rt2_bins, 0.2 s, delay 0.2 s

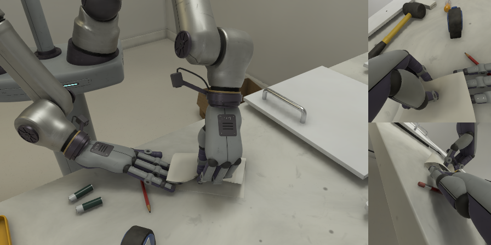R 514 250 692, 14 28 -95, 37 88 31, 33, tips 61 115 82, 33 158 107, 5 170 111, -22 162 105. L 573 392 766, -20 -21 -96, -98 1 20, 0, tips 18 -42 137, 23 -62 138, 6 -35 95, -11 -30 87. Camera 1000 293 1222, -79 12 -60, 18 98 -4

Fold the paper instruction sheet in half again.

0 128 128 128 128 128 128 212 128 128 128 128 128 127 128 131 126 128 128 128 130 127 126 121 102 119 238 128 133 128 129 125 128 128 128 129 128 128 128
